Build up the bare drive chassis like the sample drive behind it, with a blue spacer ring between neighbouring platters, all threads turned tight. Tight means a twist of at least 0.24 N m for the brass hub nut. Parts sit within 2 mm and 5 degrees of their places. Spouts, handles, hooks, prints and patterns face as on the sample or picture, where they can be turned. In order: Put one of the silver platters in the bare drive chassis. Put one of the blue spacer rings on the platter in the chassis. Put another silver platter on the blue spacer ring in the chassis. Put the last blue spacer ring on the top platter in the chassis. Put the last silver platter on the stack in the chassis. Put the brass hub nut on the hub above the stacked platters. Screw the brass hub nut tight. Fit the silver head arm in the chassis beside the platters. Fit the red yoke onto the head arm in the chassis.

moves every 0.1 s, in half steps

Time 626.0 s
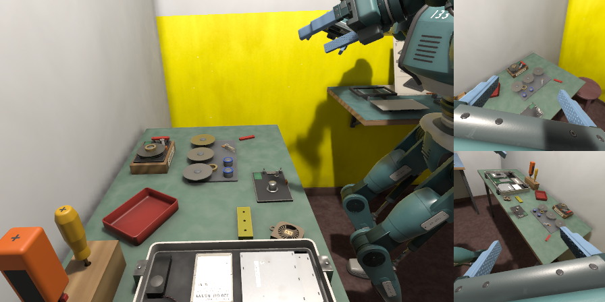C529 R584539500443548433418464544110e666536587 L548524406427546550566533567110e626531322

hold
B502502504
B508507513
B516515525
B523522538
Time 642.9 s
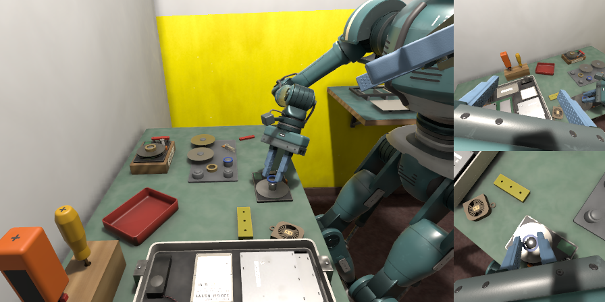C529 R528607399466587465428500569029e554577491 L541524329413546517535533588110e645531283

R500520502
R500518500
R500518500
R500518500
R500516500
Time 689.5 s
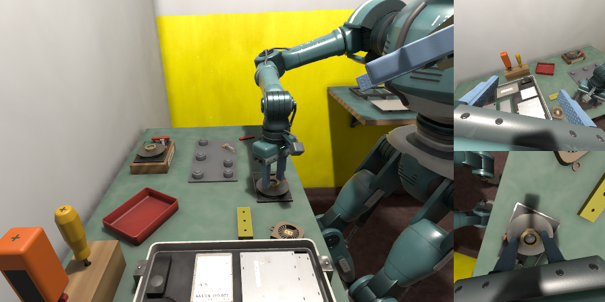C529 R529611400500600500427500431043e535550475 L541524329413546517535533588110e645531283

R500500500498388500500
R500500500498388500500
R500500500500388502500
R500500500500388502500
R500500500500388500500
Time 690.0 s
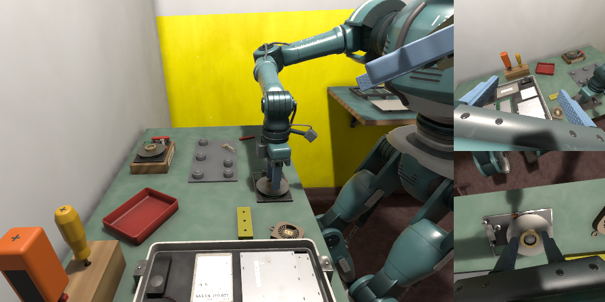C529 R529611400500600500511500401043e534545475 L541524329413546517535533588110e645531283

R500502500500388500500
R500504500498388500500
R500504500498386500500
R500502500500412500500
R500502500500456500500
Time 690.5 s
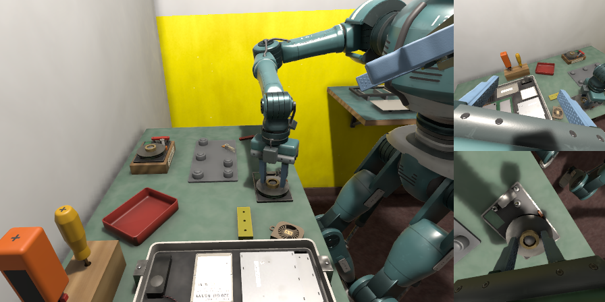C529 R529612400500600500592500462043e533542474 L541524329413546517535533588110e645531283

hold
hold
hold
R500498500500500500460
R500500500500500500460
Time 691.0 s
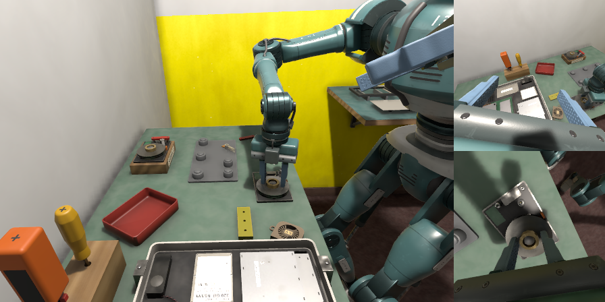C529 R529612400500600500594499467037e533542474 L541524329413546517535533588110e645531283

R500500500500500500460
R500500500500502500465
hold
hold
R500502500500524500500
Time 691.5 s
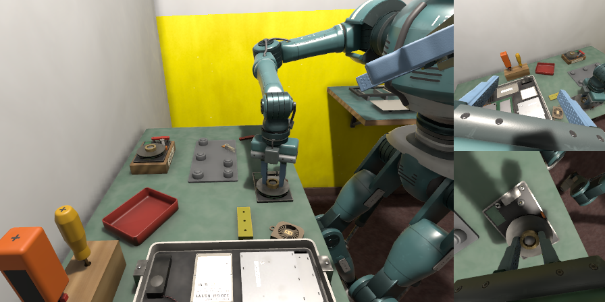C529 R529612400500600500594500465034e533542474 L541524329413546517535533588110e645531283

R500504500502568500500
R500504500502600500500
R500506500502610500500
R498508500502612500500
R498510500502614500500
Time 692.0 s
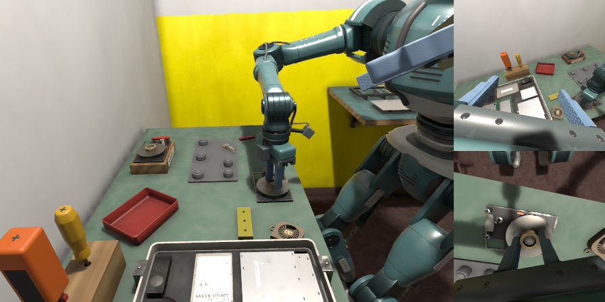C529 R529612400500600499530499405034e534545475 L541524329413546517534533588110e645531283

R498512502502614500500
R498514502502614500500e508528502
R498516502502614498500
R498518504502614498500
R498520504502614498500
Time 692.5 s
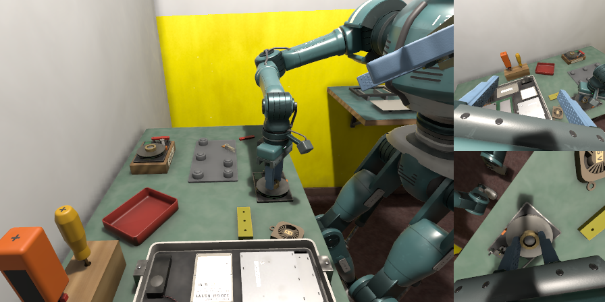C529 R529612400500600499442499419034e535550475 L541524329413546517534533588110e645532283

R498520504502614498500
R498522504502614498500
R498524506502614496500
R500526506502614496500
R500528506502614496500
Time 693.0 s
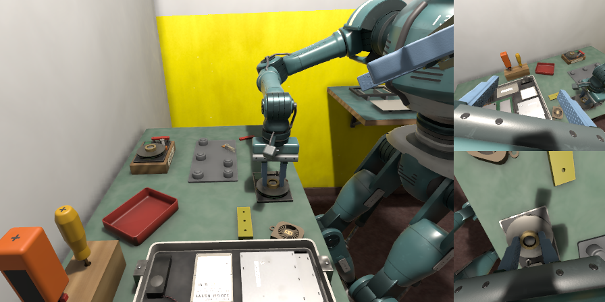C529 R529612400499600499400500509034e537555475 L541524329413546517534533588110e645532283

R500528506502614498500
R502530506502614498500
R502530506502614496500
R502530504502614496500
R502530504502614496500
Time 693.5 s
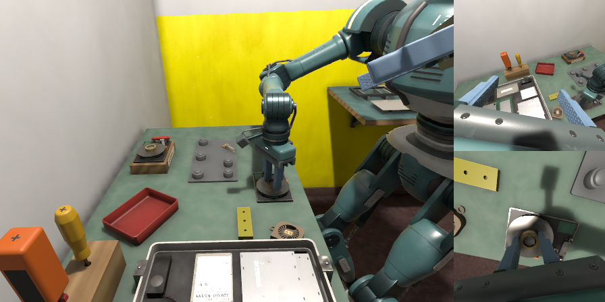C529 R529612400499600499466500594034e540561475 L541524329413546517534533588110e645532283

R502530504502614496500e522544497
R502530504500614496500
R502528502500614498500
R502528502502614498500
R502528500500612498500
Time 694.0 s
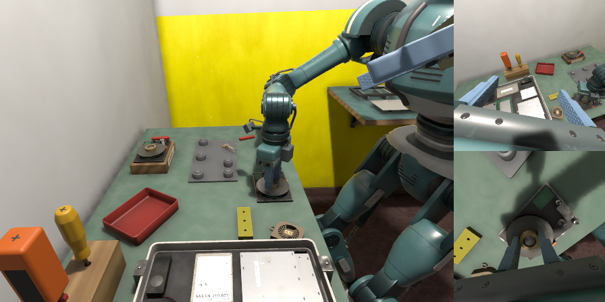C529 R529613400499600500554501584034e544569473 L541524329413546517534533588110e645531283

R502528500500614498500
R500528500500614498500
R500528500500590498500
R500526500500546500500
hold
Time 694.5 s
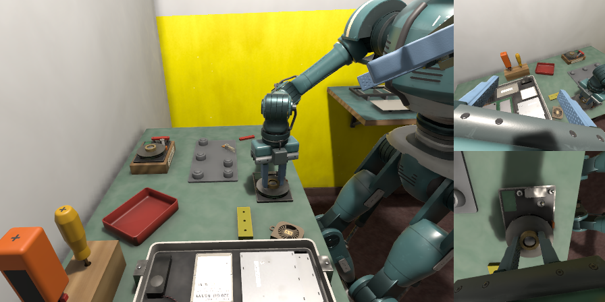C529 R529613400500600499598500518033e548575472 L541524329413546517534533588110e645531283

hold
hold
R498516500
R498508500
R498502500
R498494500
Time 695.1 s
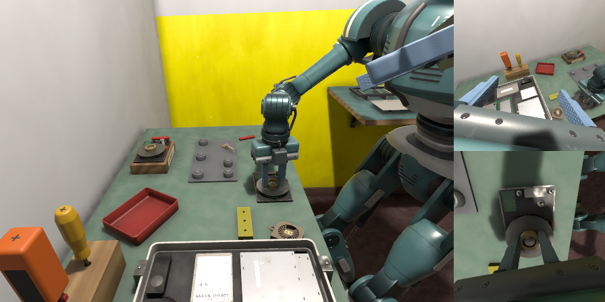C529 R529613400500600499598500518033e548575472 L541524329413546517535533588110e645531283

hold
R500494500500500500510
hold
hold
hold
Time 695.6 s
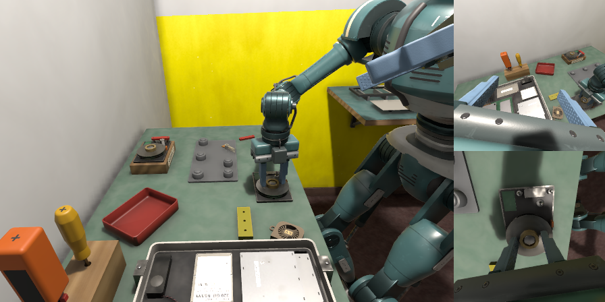C529 R529612400500600499598500517043e548575472 L541524329413546517534533588110e645531283

R500500500500492500500
R500498500500454500500
R500498500500412500500
R500498500500392500500
R500496500500390500500
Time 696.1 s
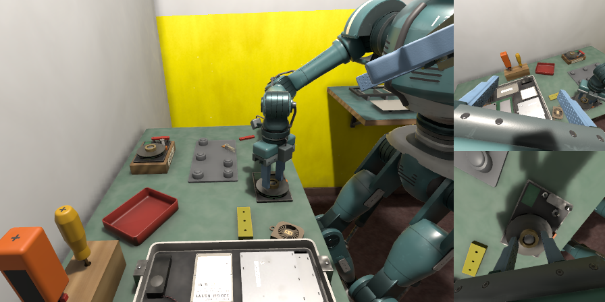C529 R529611400500600500569500573043e545570473 L541524329413546517535533588110e645531283

R500496500500390502500
R500498500500388502500
R502500500500388500500
R500500500500388500500
R500500500498390500500
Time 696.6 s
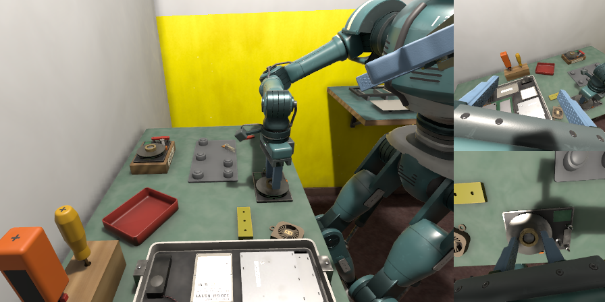C529 R529611400500600500484500599043e540563475 L541524329413546517535533588110e645531283

R500500500498388500500
R500502500500388500500
R500502500500388500500
R500500500500388500500
R500500500498388500500
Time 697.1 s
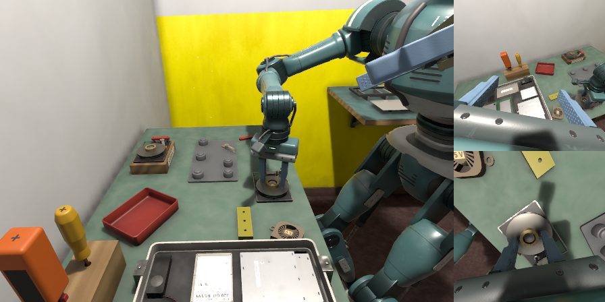C529 R529611400500600500404500528043e537556475 L541524329413546517535533588110e645531283

R500500500498388500500
R500500500498388500500
R502500500500388500500
R500500500500388502500
R500500500500388502500
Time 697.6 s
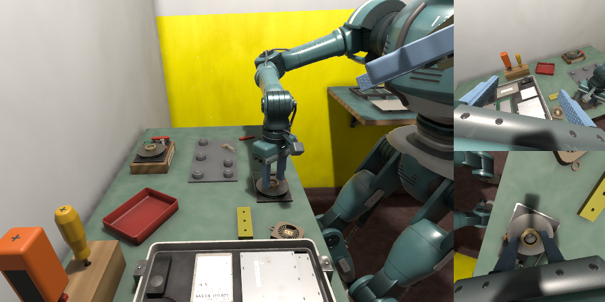C529 R529611400500600500427500432043e535551475 L541524329413546517535533588110e645531283

R500500500498388500500
R500500500498388500500
R500500500500388500500
R500500500500388500500
R500500500500388500500
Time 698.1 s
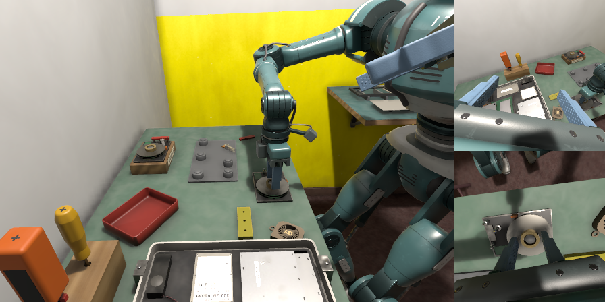C529 R529611400500600500520500402043e534546475 L541524329413546517535533588110e645531283

R500502500498388500500
R500504500500388500500
R500504500500388502500
R500502500498394500500
R500502500500432500500
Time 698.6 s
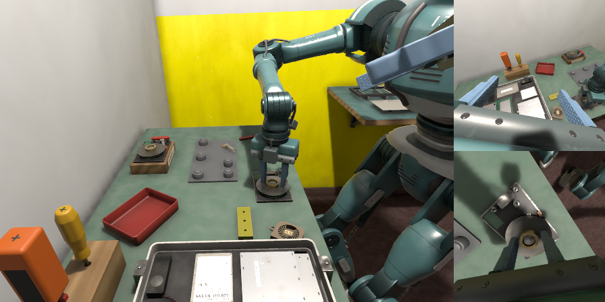C529 R529612400500600500592499462043e533543475 L541524329413546517535533588110e645531283

hold
R500500500500496500500
hold
R500500500500500500460
R502500500500500500460
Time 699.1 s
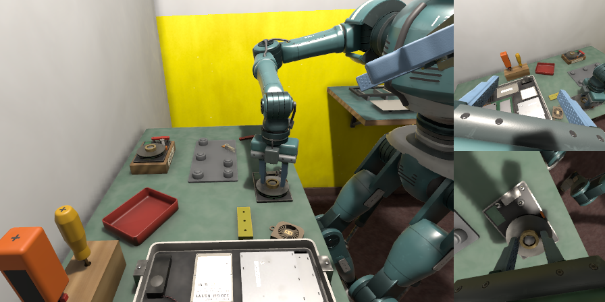C529 R529612400500600500594500466042e533543474 L541524329413546517535533588110e645531283

R500500500500500500460
R500500500500500500466
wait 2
R500504500
R500512500
R500520500
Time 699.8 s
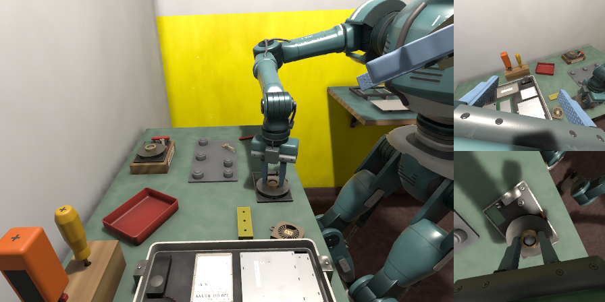C529 R529612400500600500594500467033e533543474 L541524329413546517534533588110e645531283

R500528500
R500532500500526500500
R500534500500570498500
R500532500500600498500
R500530502502612498500
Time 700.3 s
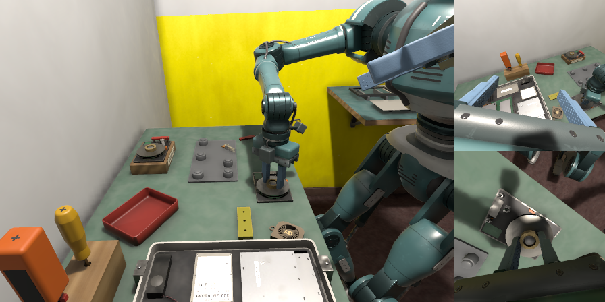C529 R529612400499600499565500424033e534545475 L541524329413546517534533588110e645531283

R500530502502588498500e508532500
R500530502500546498500
hold
hold
hold
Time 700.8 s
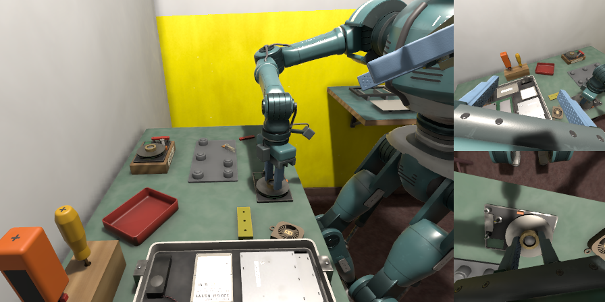C529 R529612400499600499540499408033e534547475 L541524329413546517534533588110e645531283

R500530502502546498500
R500530502502592498500
R500530502502612498500
R500530502500604498500
R500530502500568498500
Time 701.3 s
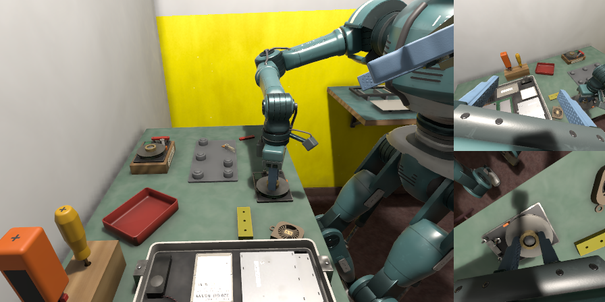C529 R529612400499600500465499406033e535550475 L541524329413546517534533588110e645531283

hold
R500528504500506498500
hold
R500528504500508498500
R500528504500546498500
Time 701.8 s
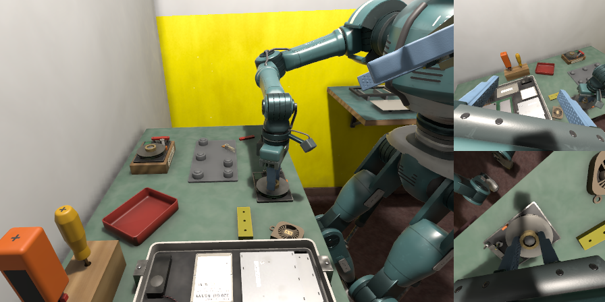C529 R529612400499600499455499411033e535551475 L541524329413546517534533588110e645531283

R500528504502588498500
R500528504502608498500
R500528504502606498500
R500528504500570498500
hold
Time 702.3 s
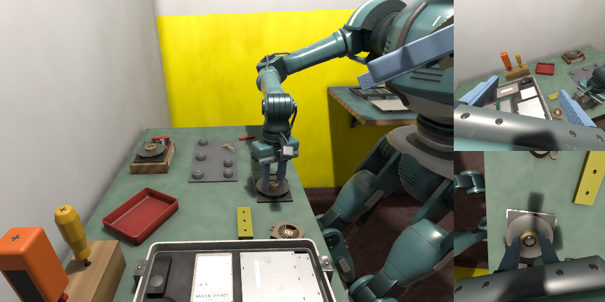C529 R529613400499600499406499465033e537555475 L541524329413546517534533588110e645531283

R500528504502506498500
hold
hold
R500528504502546498500
R500528504502592498500
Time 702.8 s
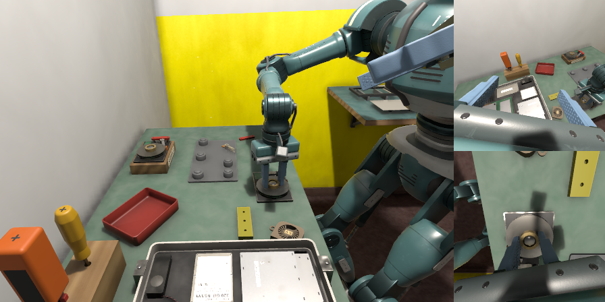C529 R529613400499600499401499488033e537555475 L541524329413546517534533588110e645531283

R500528504502612498500e518540501
R500528504502606498500
R500528504502568498500
R502528504500528498500
hold
